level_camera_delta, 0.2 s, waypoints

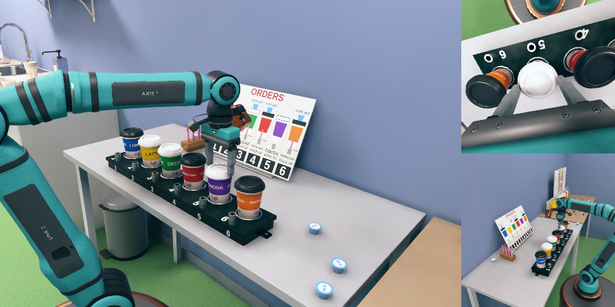R -22 423 954, 0 100 0, -72 0 70, 76. Base. Camera 572, 1 37 93, 100 -2 0

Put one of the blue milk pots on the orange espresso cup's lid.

R504480497500499500500 B499501500
